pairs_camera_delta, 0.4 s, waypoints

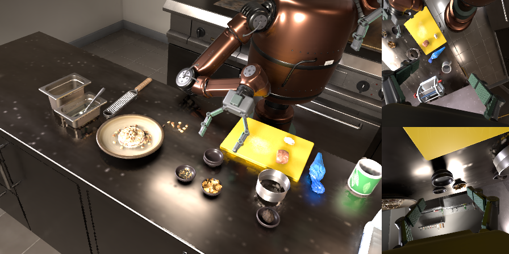R 92 49 1135, -49 86 -16, 83 41 -38, 120. L 535 -227 957, -8 77 63, 97 -8 23, 138. Camera 835, 8 -77 -63

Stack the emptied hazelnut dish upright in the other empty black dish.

R: position x=+1 y=-1 z=-1 rotation rx=+0.0 ry=-0.1 rz=+0.1 | L: position x=+0 y=+3 z=+0 rotation rx=+0.5 ry=+0.1 rz=+0.3
